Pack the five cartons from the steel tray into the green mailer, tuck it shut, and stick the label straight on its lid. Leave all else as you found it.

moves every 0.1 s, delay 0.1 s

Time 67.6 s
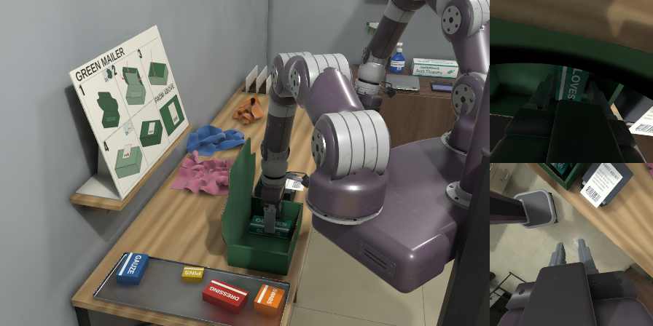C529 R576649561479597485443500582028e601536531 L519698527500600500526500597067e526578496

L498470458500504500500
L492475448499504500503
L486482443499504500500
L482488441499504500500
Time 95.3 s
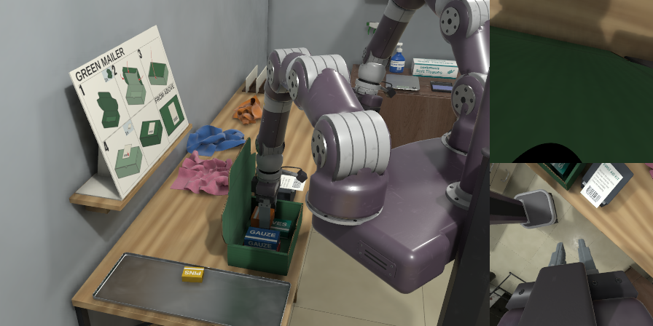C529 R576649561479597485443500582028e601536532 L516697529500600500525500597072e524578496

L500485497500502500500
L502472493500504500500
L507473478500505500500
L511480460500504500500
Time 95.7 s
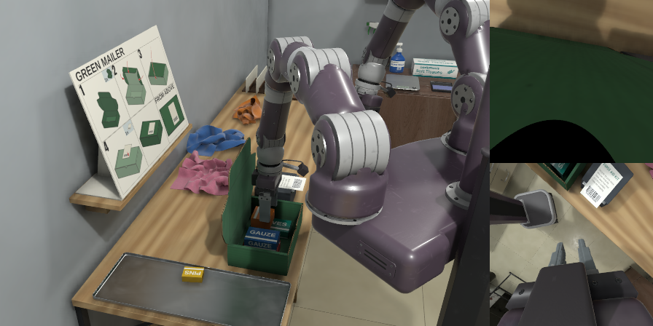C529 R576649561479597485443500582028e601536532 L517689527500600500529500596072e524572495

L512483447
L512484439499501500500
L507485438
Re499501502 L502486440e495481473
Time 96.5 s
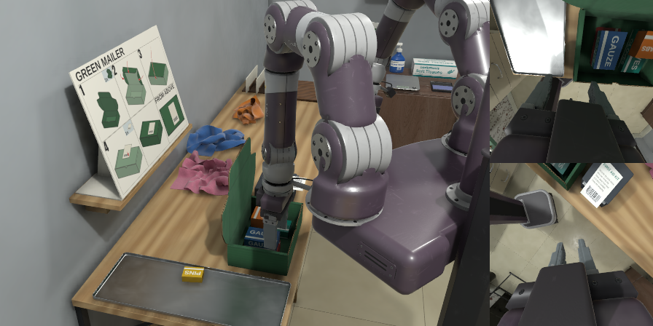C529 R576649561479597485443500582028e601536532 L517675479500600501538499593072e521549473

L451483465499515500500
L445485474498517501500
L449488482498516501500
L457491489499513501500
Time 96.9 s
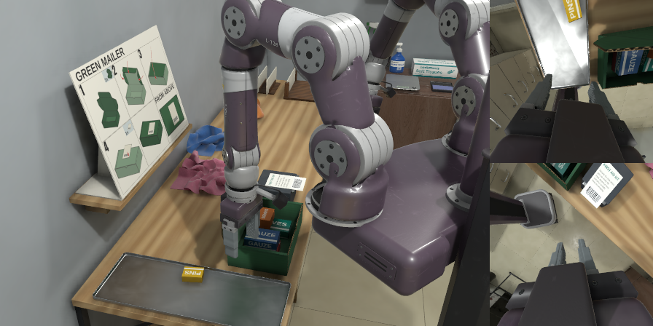C529 R576649561479597485443500582028e601536532 L495669465500600501558499581072e503543459

L462494493499512501500
L466496495499511501500
L475499497499508501500
L482501500500506501500
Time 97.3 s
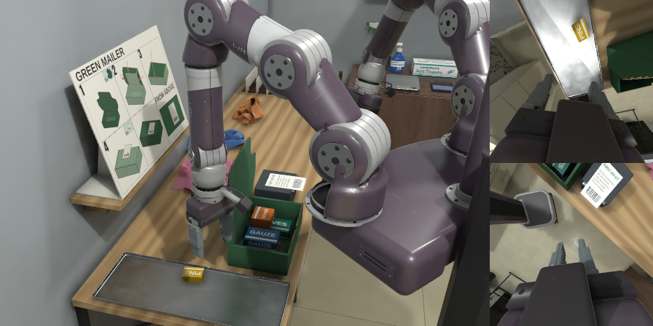C529 R576649561479597485443500582028e601536532 L480667462500600500571500570072e488540457

L485501502500505501500
L486502501500505500500
L486502501500505500500
L486502502501505499500
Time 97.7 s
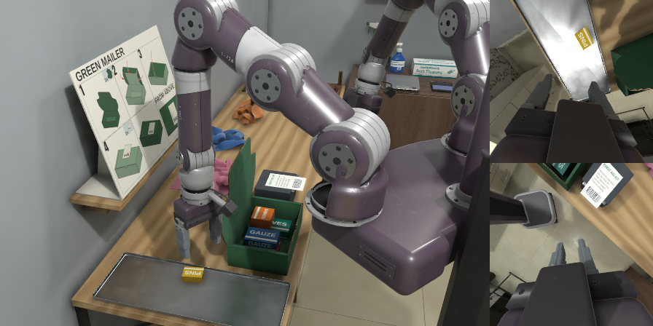C529 R576649561479597485443500582028e601536532 L474669462499600499577501564072e484542456

L487502501501505499500
L486505502501506499500
L484519510501512500500
L484534519500518500497
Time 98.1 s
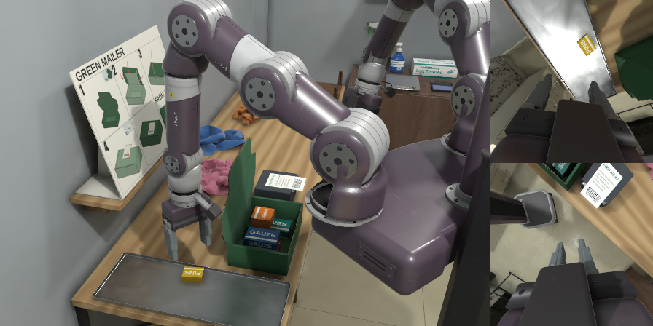C529 R576649561479597485443500582028e601536532 L467672464500600500583500556072e481545455

L494543528500525500500
L505545532501532501500
L511538528501536501500
L512528520501536501500
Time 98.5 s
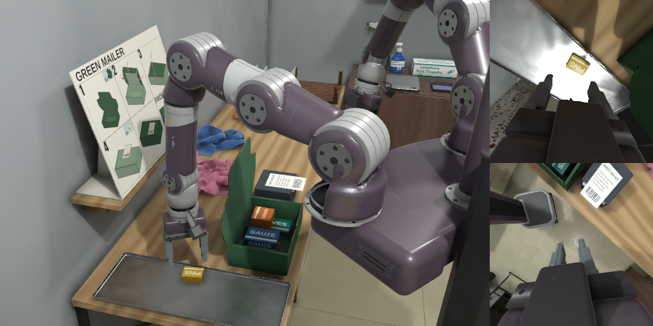C529 R576649561479597485443500582028e601536532 L466691476501600499598500518069e478563465

L509515510501523501500
hold
hold
hold
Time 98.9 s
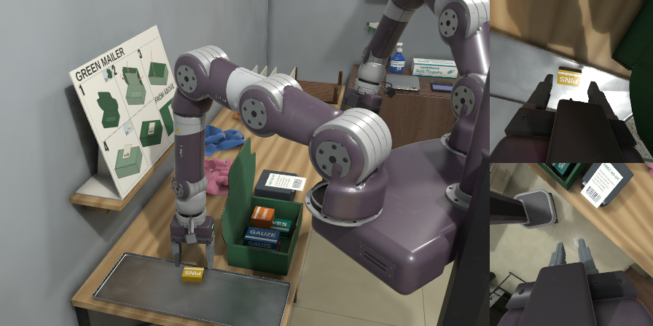C529 R576649561479597485443500582028e601536532 L469696480500600500600500490069e480570470

L500508498500501500500
L500516497
L500518498
L500516498
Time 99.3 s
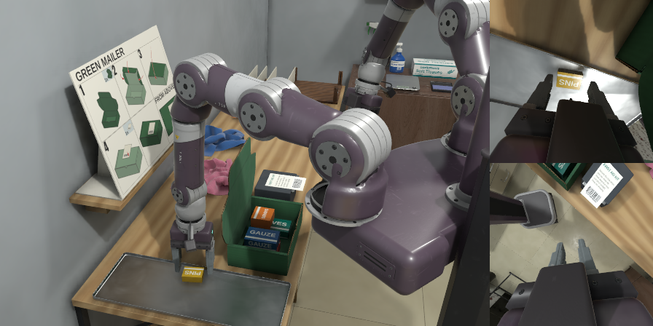C529 R576649561479597485443500582028e601536532 L468701479500600500599500489069e479574470

L501509499
hold
L501499499
L501499499501500500473
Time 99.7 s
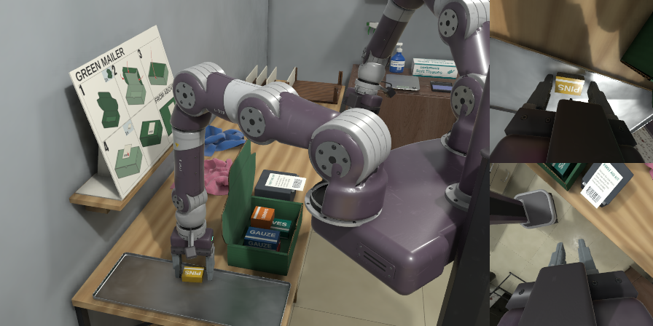C529 R576649561479597485443500582028e601536532 L468705479500600500599500489069e479579470

hold
L500499499500500500500
hold
hold
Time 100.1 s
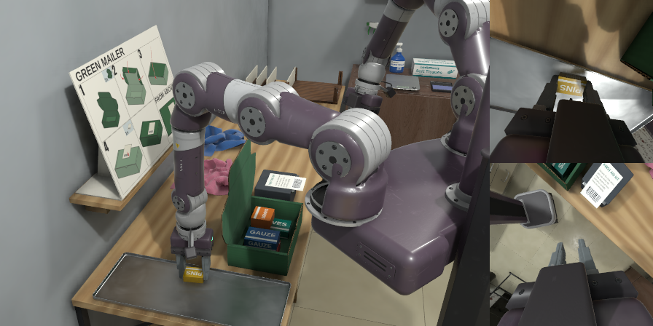C529 R576649561479597485443500582028e601536532 L468705479500600500599500489049e479578470

L501499499
L501499499500500500490
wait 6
L501499500
hold
hold
L501499499
hold
L501497499
L500483499500498500500
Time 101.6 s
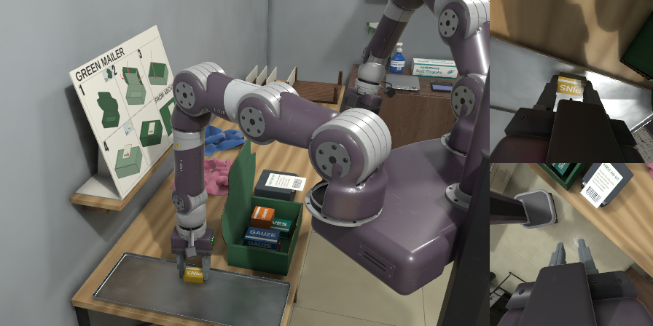C529 R576649561479597485443500582028e601536532 L468705479500600500599500490049e479578470

L499468497500495500500
L493463490500488500500
L489465482500479500500
L493474477500474500500
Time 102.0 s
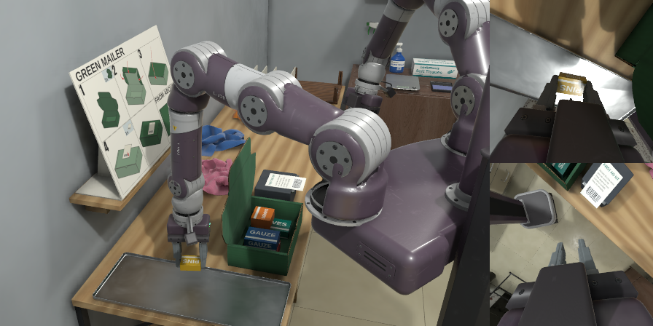C529 R576649561479597485443500582028e601536532 L466692476499600501600501503049e479568468

L501483474499474500500
L509490479499480500500
L514493487499486500500
L517495491499489501500
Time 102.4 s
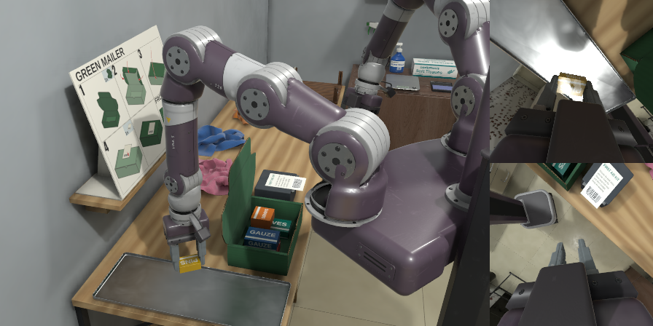C529 R576649560479597485443500582028e601536532 L467685467499600500593501536049e477559461

L523495490499488501500
L533495488499485500500
L540494489499482500500
L548494496500480499500
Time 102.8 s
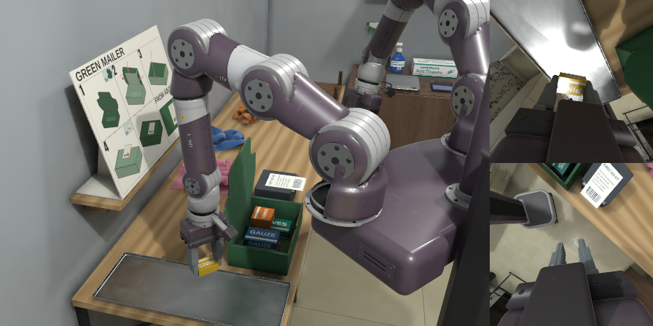C529 R576649561479597485443500582028e601536532 L479683463499600499583501555049e480556462

L551493506500479499500
L548493522500481499500
L542493537500484499500
L536494546500486499500
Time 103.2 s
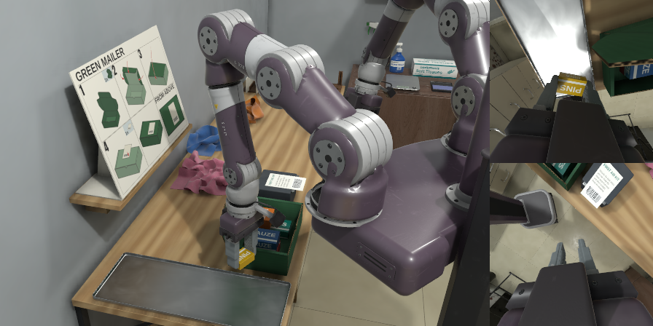C529 R576649561479597485443500582028e601536532 L500681469499600498563502578049e492554474

L532494551500488499500
L528494554501490499500
L525495555501491500500
L523496556501491500500
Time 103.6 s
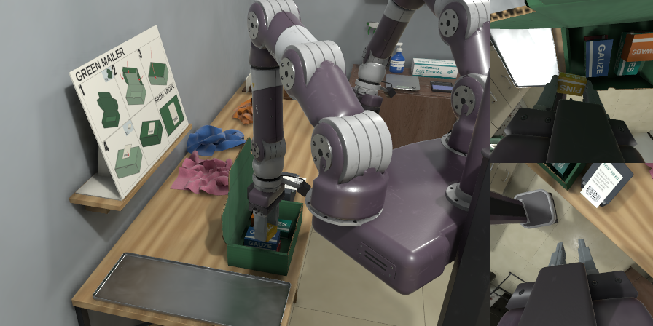C529 R576649561479597485443500582028e601536532 L514678492500600498548502588049e514551487

L521498557501491501500
L521502558501490501500
L520507553501490500500
L515514540502491500500
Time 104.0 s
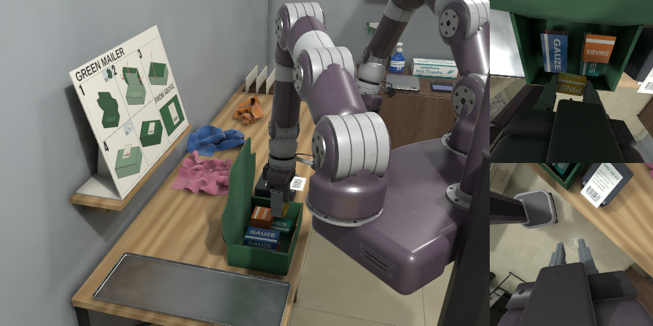C529 R576649561479597485443500582028e601536532 L524679516499600498534502594049e527554493

L509516525502493500500
L503509511
L500502502501499500500
hold
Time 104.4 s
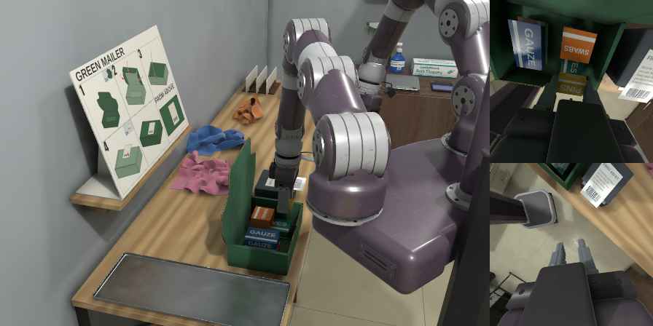C529 R576649561479597485443500582028e601536532 L528684526499600499526501597049e532563497

hold
hold
hold
hold
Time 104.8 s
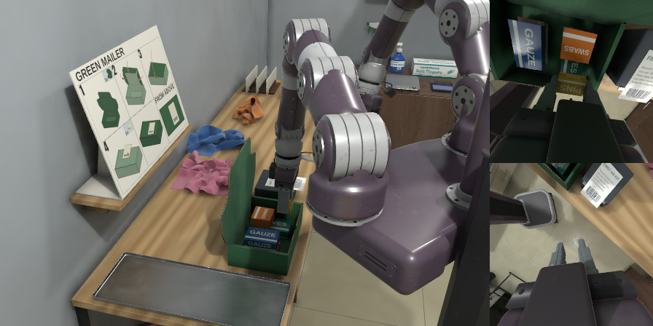C529 R576649561479597485443500582028e601536532 L528684526499600499526501597049e532563497

hold
hold
L499499498
Le498502494
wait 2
L497507500
L495516502500499500500
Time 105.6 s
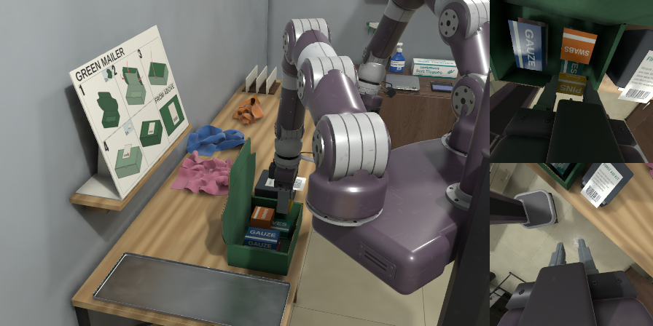C529 R576649561479597485443500582028e601536532 L527684526499600499526501597049e531563497

L496522501
L498525500
L499522499
L500517499501500500513
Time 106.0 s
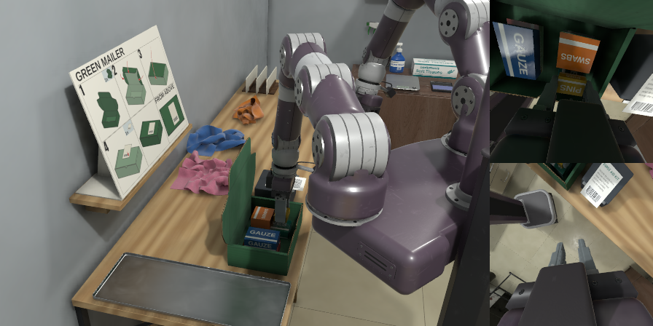C529 R576649561479597485443500582028e601536532 L526694527499600499525501597049e530572499

L500508499
L500502498
hold
hold
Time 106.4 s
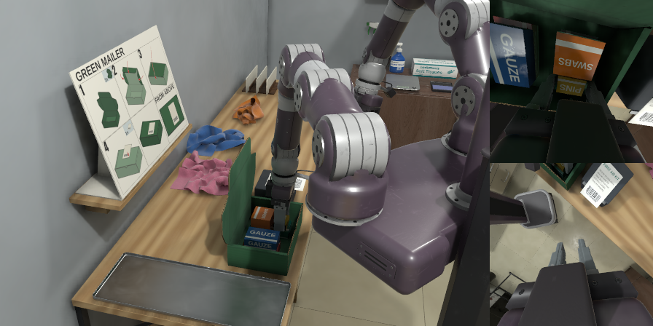C529 R576649561479597485443500582028e601536532 L526698527499600499525501597062e530576500

hold
L500485499
L500471499
L500466499
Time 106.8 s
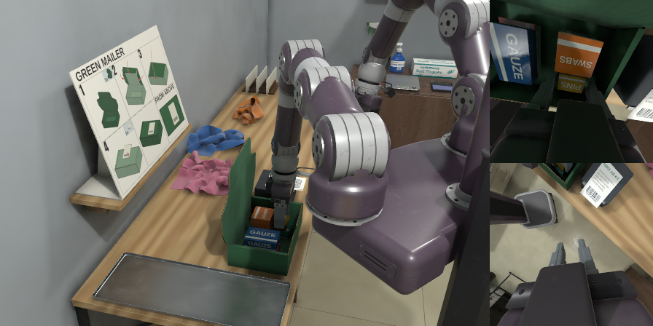C529 R576649561479597485443500582028e601536532 L526694527499600500525500597062e530574499

L500469498
L500481498
hold
hold
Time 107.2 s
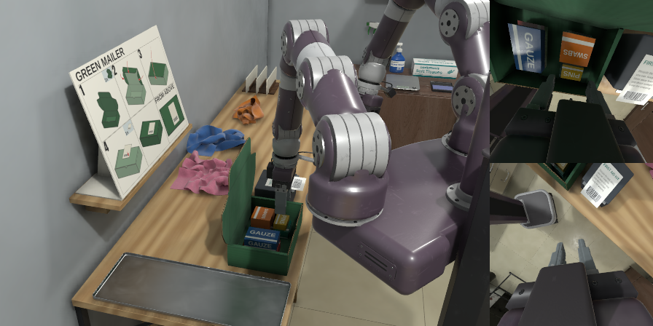C529 R576649561479597485443500582028e601536532 L526684526499600500525500597062e530563497

hold
hold
hold
B499498503
B498492511
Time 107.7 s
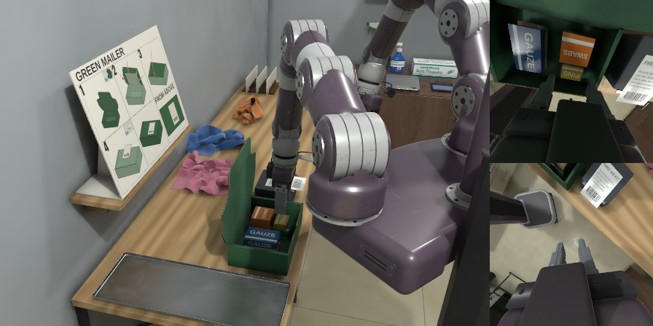C529 R576649561479597485443500582028e601536532 L526684526499600499525501597062e530563497

B496484523
B493476535
B491468545
L503498500 B490461555
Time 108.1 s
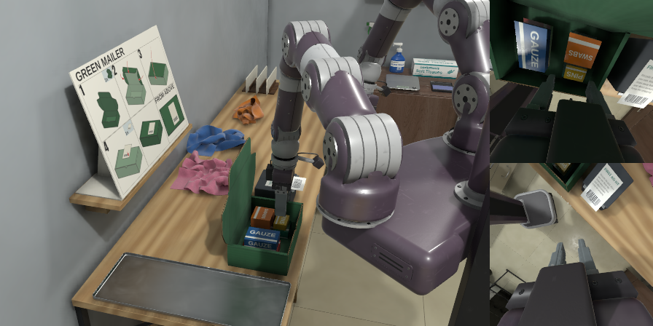C529 R573649562480597484438500578028e601536534 L526684524500600500518501598062e533563495

B489455563
B488451569
B488448573
B488446576
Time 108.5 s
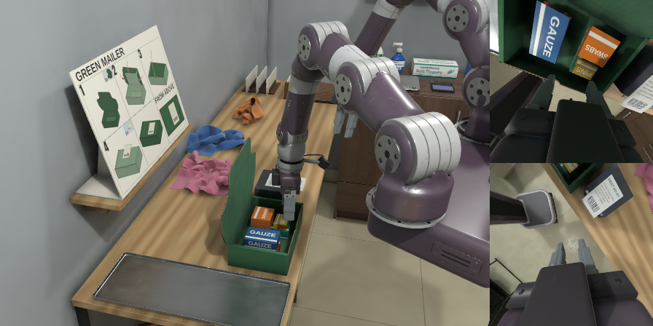C529 R569649564483597480424500565028e600536543 L529684518500600499500501600062e541563492

B487446576
B487447574
B488450570
B489454564
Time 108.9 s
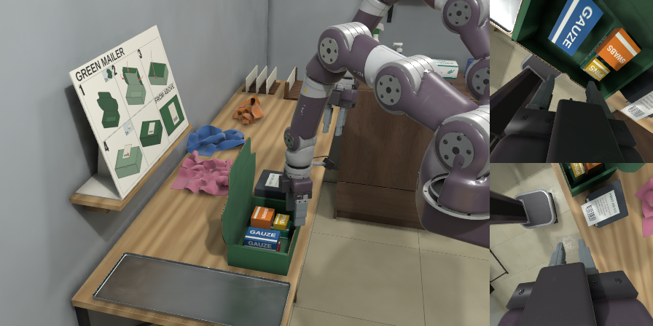C529 R562649567488597477411500546028e597536552 L534684513500600499477501597062e551563489

B490460557
B492466548
B493474537
B495482526
